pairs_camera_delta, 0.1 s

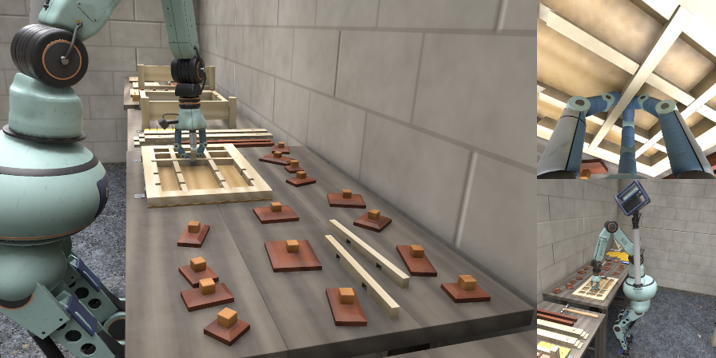R -219 -55 1292, 0 96 27, -28 -26 92, 7, tips 0 -18 146, 5 6 143, -5 6 142. Base. Camera 388, 4 -95 -32

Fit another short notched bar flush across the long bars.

position x=+0 y=+3 z=+1 rotation rx=+0.0 ry=+0.1 rz=+0.0 grip=+2 thumb thumb_x=+0 thumb_y=+23 thumb_z=-13 index index_x=-19 index_y=-15 index_z=-17 middle middle_x=+19 middle_y=-14 middle_z=-16 | base forward=+0 left=+0 turn_left=+0.0
